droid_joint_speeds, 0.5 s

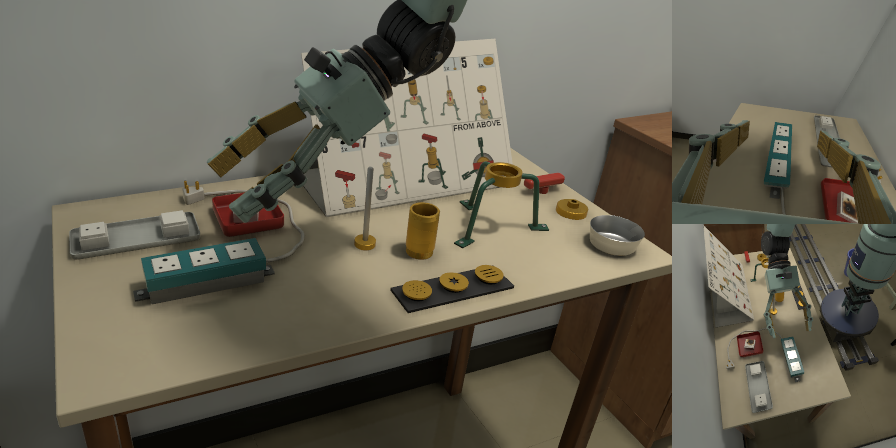R joints -19 48 112 94 51 24, 700 512 167, -1 82 -58, 100 1 0, 131. Torso joints 143. Camera -90 677 589, 79 -33 -52, -36 -93 4

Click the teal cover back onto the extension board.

done
